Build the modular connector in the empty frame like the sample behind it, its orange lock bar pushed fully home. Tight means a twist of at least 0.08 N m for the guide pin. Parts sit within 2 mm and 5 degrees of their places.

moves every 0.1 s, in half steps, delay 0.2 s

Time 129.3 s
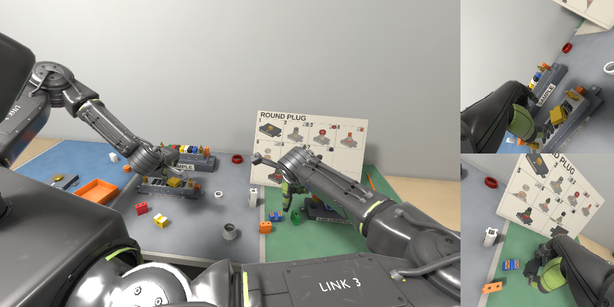C532 R549617373500600500547500588019t516523624i515569625m506545563r490543556l478542551e562558279 L449619408477591535472528408032t515486624i515421625m506456574r490460566l478461559e391538387

Rt500511498 L498498499
hold
hold
L500498500499502504500
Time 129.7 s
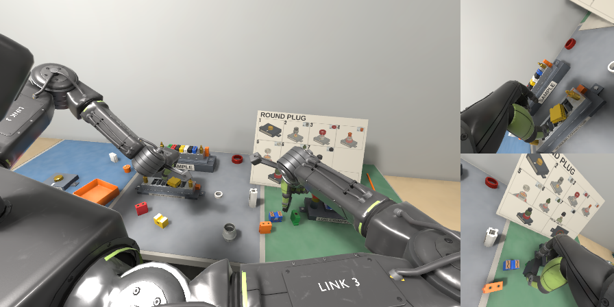C532 R549617373500600500547500588019t516523624i515569625m506545563r490543556l478542551e562558279 L449619408476591535472528408032t515486624i515421625m506456574r490460566l478461559e392539387

L505504503495506525500
L512512507489512545500e538522501
L519524507489514554500e544550507
L519534507491514551500e549564508
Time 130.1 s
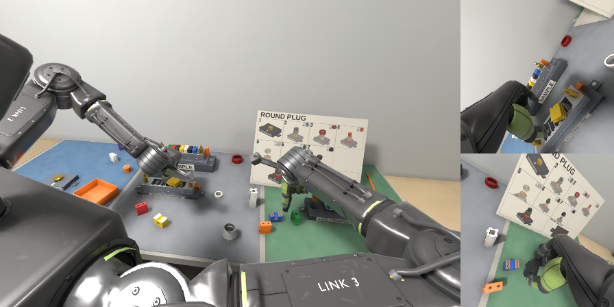C532 R549617373500600500547500588019t516523624i515569625m506545563r490543556l478542551e562558279 L451620409462587533464519409032t515486624i515421625m506456574r490460566l478461559e397540387

L514540506495510537500e542562506
L509540503499506523500
L502534501
L500522500501502502500
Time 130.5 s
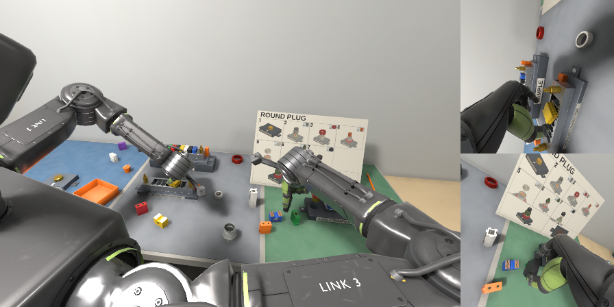C532 R549617373500600500547500588019t516523624i515569625m506545563r490543556l478542551e562558279 L454629410440573532454501411032t515486624i515421625m506456574r490460566l478461559e406552388

L498514499
L498508501
L498504501
hold
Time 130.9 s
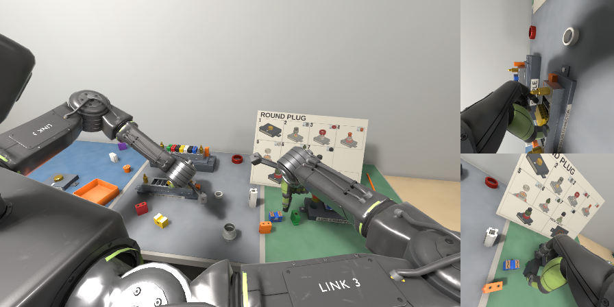C532 R549617373500600500547500588019t516523624i515569625m506545563r490543556l478542551e562558279 L454632411440573533453501412032t515486624i515421625m506456574r490460566l478461559e408555388

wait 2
Lt500495500i500505500
hold
Lt500495500i500505500
Lt500496500i500505500
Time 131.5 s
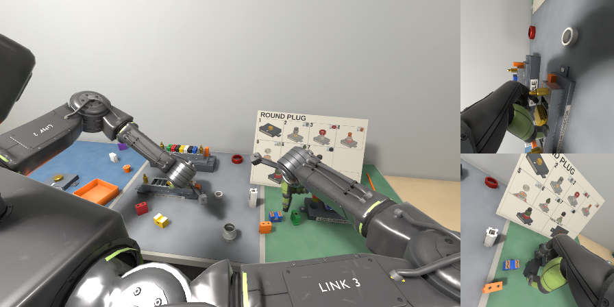C532 R549617373500600500547500588019t516523624i515569625m506545563r490543556l478542551e562558279 L454633411440573533453501412027t515482624i515424625m506456574r490460566l478461559e408555388

Lt500496500i500505500
Lt500496500i500505500
Lt500496500i500505500
Lt500498499i500503499
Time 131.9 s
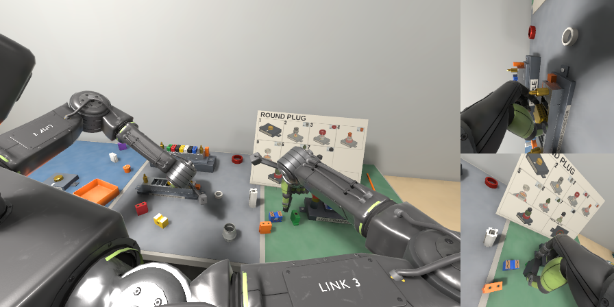C532 R549617373500600500547500588019t516523624i515569625m506545563r490543556l478542551e562558279 L454633411440573533453501412021t515479624i515429625m507456574r490460566l478461559e408555388

Lt501494499i501507499m500500498r500499498l501499499
Lt501489498i502510498m500500497r500500497l501499497
L498496499i501510498m500500497
Lt501487497i501511497m500500497r500500497l501500497
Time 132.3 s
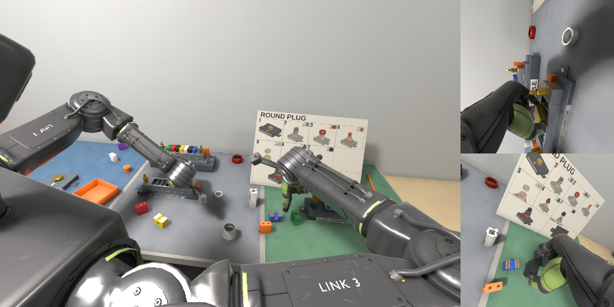C532 R549617373500600500547500588019t516523624i515569625m506545563r490543556l478542551e562558279 L454633411440573533453501412019t515478624i516431625m507456573r490460564l479461558e408555388

L497484497m500500497r500500497
L499466496499498496500m500500497l500500498
L497446490493494483500m500500497r500500497l500500498
L491432478484490467500
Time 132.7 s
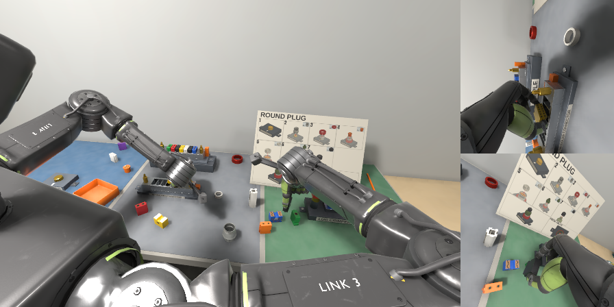C532 R549617373500600500547500588019t516523624i515569625m506545563r490543556l478542551e562558279 L454628410441575531454501411019t515477624i515430625m507456568r490460561l479460555e406553388

L490434468478486455500t500489498i501512497m500500497r500499497l500499498e423466509
L492450461478482448500
L503470455479482446500m500500497l500499498
L516488455480482441500m500500497r499499498
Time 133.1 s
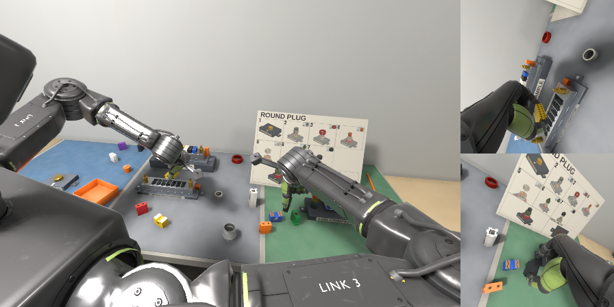C532 R548617373500600500547500588019t516523624i515569625m506545563r490543556l478542551e562559279 L454617402469594513466502406019t515477624i515431625m507456565r490459558l479459552e391547390

Rt499511498 L526502461480480441500
L531510463482480443500e465538509
L533516465486482441500t501488498i502511498m500499500r500498499l500499499
L534524467490482440500
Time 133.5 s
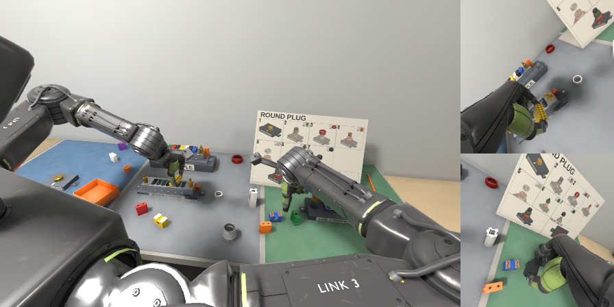C532 R549617373500600500547500588019t514523624i515569625m506545563r490543556l478542551e562559279 L462618393512599498480501402019t515477624i515431625m507456563r490458556l478459551e380554393

L535532470492482440500
L535542472492482440500
L532548474494482445500e497594497
Rt502511498 L526552477498484453500e503592491
